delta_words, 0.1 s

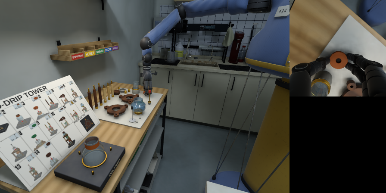R 18 461 1141, 0 100 0, 24 0 -97, 44, tips 0 -33 176, 15 34 178, -15 33 178. Base. Camera 492, 0 40 91, 100 -1 0

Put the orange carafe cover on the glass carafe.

R up 5 close 15t500515496i500488497m500488497 B500500500
